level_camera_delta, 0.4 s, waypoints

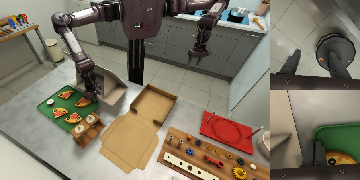R -258 732 583, -1 100 0, -55 0 -84, 3. L 410 598 801, 0 100 0, -98 0 -20, 60. Base. Camera 750, 0 73 68, 100 0 0

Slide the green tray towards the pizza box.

R503500500499500500515 L500500500 B500500500
